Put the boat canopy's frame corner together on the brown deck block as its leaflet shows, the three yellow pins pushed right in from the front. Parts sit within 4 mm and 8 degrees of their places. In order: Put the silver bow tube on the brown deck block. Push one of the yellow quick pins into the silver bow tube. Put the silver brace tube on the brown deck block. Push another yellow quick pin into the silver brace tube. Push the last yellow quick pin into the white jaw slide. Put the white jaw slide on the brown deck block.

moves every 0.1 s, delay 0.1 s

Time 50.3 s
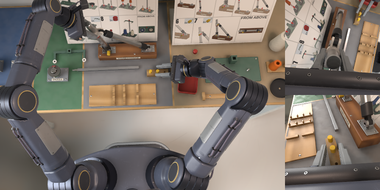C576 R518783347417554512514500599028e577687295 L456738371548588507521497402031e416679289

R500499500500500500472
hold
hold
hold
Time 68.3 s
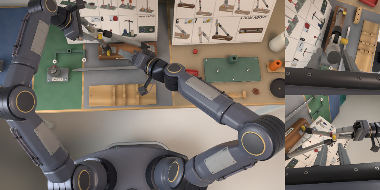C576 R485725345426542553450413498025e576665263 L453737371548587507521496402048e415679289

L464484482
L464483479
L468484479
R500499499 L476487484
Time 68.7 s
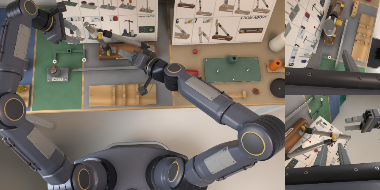C576 R485725345426542553450413498025e576665263 L439732364549587507521496402048e409675281

L486492489
L494496494
hold
hold
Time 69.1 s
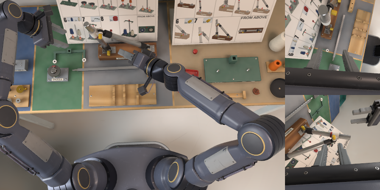C576 R485725345426542553450413498025e576664264 L432728359549587507521496402048e407673277

hold
hold
hold
hold
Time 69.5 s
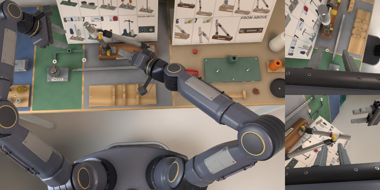C576 R485725345426542553450413498025e576664263 L431728359549587507521496402048e407673277

hold
hold
hold
hold
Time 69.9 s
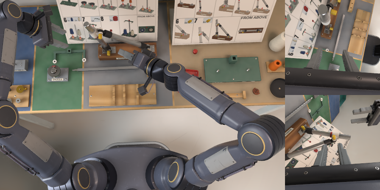C576 R485725345426542553450413498025e576664263 L432728359549587507521496402048e407673277

done
